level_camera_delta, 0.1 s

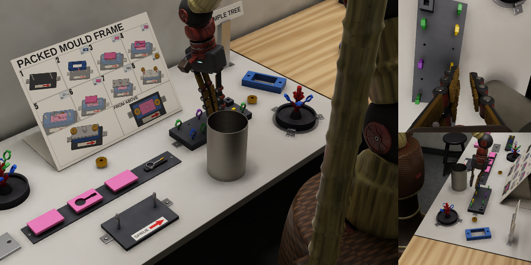R 41 838 1262, 19 98 -6, 79 -19 -59, 18. Camera 1739, 0 59 81, 100 1 0

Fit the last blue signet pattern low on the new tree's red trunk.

R464504481506514511500
